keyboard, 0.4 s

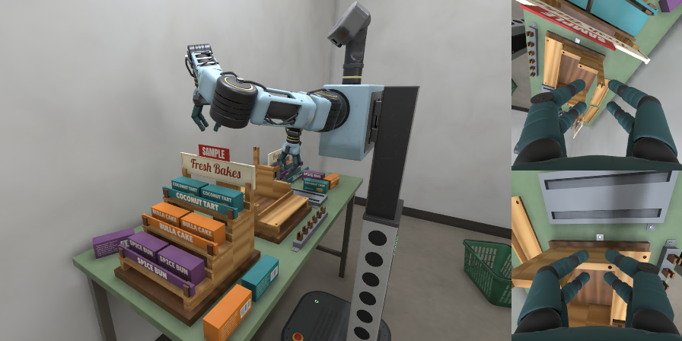R 156 374 1178, -11 99 7, 82 13 -55, 21, tips 19 -18 130, 19 19 131, -19 19 131, -19 -19 131. L -156 125 890, 5 97 24, -98 1 18, 30, tips 19 23 131, 19 -23 131, -19 -23 131, -19 23 131. Base. Camera 532, 0 31 95, 100 0 0

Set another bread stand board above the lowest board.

R> d1 r1 w2
